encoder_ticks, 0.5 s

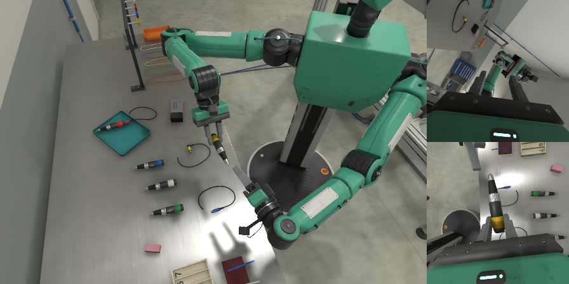R joints 62 83 -47 126 -85 80 2, 481 -366 233, 32 27 -91, 65 -76 1, 25. L joints 64 -19 -35 37 115 -97 33, 578 -254 234, -68 -73 0, 30 -28 91, 52. Torso joints 638. Camera 999 -200 936, -57 -19 -80, -31 95 0
2759,2991,1512,3480,1084,2956,2066,25,2774,1837,1649,2470,3357,947,2428,52,638

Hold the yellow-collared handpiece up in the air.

2779,2938,1504,3457,1088,2980,2019,0,2773,1837,1648,2472,3357,947,2428,52,638
